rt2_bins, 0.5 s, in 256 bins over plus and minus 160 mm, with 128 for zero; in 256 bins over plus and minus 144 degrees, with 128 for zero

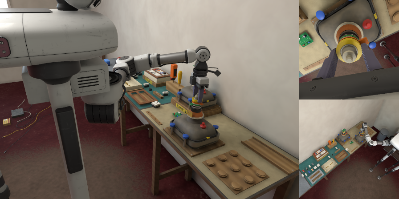R 753 132 1023, 1 -1 -100, -26 -97 1, 49. Base. Camera 92 -627 1470, 41 80 -43, 89 -45 2

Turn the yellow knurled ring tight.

0 128 128 128 128 128 127 106 128 128 128
